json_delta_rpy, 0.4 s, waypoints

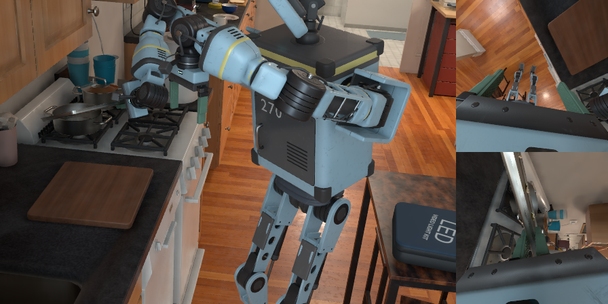R 405 -437 193, 5 -91 -41, 2 -41 91, 14. L 456 15 332, 0 0 -100, 0 -100 0, 110. Camera 1245 1122 876, -58 -69 -43, -78 62 6

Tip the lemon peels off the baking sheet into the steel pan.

{"right": {"position": {"x": -34.1, "y": -38.8, "z": 37.5}, "rotation": {"roll": 10.5, "pitch": 0.7, "yaw": 6.9}, "grip": 0.00}, "left": {"position": {"x": -1.3, "y": -0.5, "z": 0.4}, "rotation": {"roll": 0.1, "pitch": 0.0, "yaw": 0.1}}}
